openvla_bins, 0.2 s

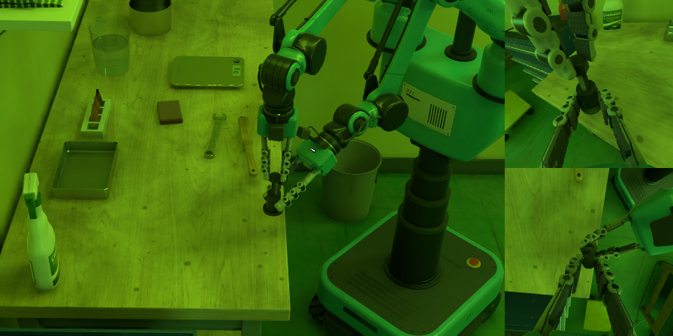R 51 8 1800, -2 79 61, 100 7 -6, 23. L 55 69 1855, -69 71 -13, -62 -49 61, 30. Camera 1275, 2 -79 -61

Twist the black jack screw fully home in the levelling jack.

129 129 128 128 195 180 44 128 128 128 128 128 128 45
